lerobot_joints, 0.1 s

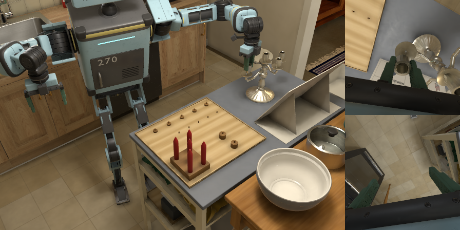R joints 137 72 -99 121 -74 100 -130, 378 -346 290, 0 0 -100, 0 100 0, 110. L joints 78 92 -49 101 93 -98 35, 370 565 225, 1 0 -100, -43 90 0, 29. Torso joints 459. Base. Camera 1551 -259 1077, -73 26 -63, 37 93 -4
{"right_j1.pos": 137.2, "right_j2.pos": 71.9, "right_j3.pos": -98.5, "right_j4.pos": 121.3, "right_j5.pos": -73.5, "right_j6.pos": 100.4, "right_j7.pos": -129.7, "right_grip.pos": 100, "left_j1.pos": 77.7, "left_j2.pos": 92.1, "left_j3.pos": -49.4, "left_j4.pos": 101.1, "left_j5.pos": 92.5, "left_j6.pos": -97.8, "left_j7.pos": 34.9, "left_grip.pos": 27, "t1.pos": 459.4, "forward.pos": 0.0, "left.pos": 0.0, "turn_left.pos": 0.0}

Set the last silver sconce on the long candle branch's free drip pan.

{"right_j1.pos": 137.2, "right_j2.pos": 71.9, "right_j3.pos": -98.5, "right_j4.pos": 121.3, "right_j5.pos": -73.5, "right_j6.pos": 100.4, "right_j7.pos": -129.7, "right_grip.pos": 100, "left_j1.pos": 77.1, "left_j2.pos": 93.4, "left_j3.pos": -49.9, "left_j4.pos": 102.0, "left_j5.pos": 93.2, "left_j6.pos": -96.5, "left_j7.pos": 34.7, "left_grip.pos": 0, "t1.pos": 459.4, "forward.pos": 0.0, "left.pos": 0.0, "turn_left.pos": 0.0}
